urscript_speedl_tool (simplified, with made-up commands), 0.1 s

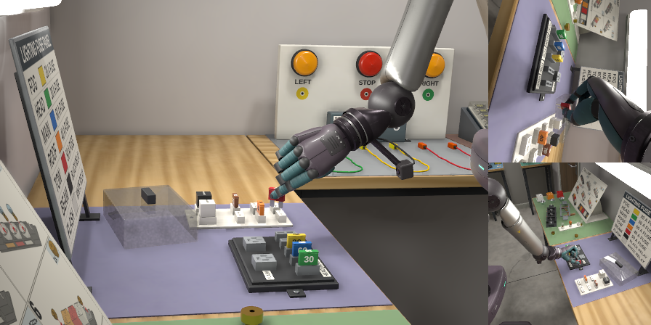R 66 298 1055, -70 66 27, -41 -6 -91, 0, tips 15 36 124, 16 54 126, 6 44 65, -10 42 58, -22 41 52. Camera 1231, 1 23 97, 100 -3 0

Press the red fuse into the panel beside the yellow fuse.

speedl(in_tool([0.046, 0.095, -0.040, -0.54, 0.04, -0.46]), a=5)
rq_move(255)
set_thumb([0.000, 0.000, 0.000])
set_index([0.000, 0.000, 0.000])
set_middle([0.000, 0.000, 0.000])
set_ring([0.000, 0.000, 0.000])
set_little([0.000, 0.000, 0.000])
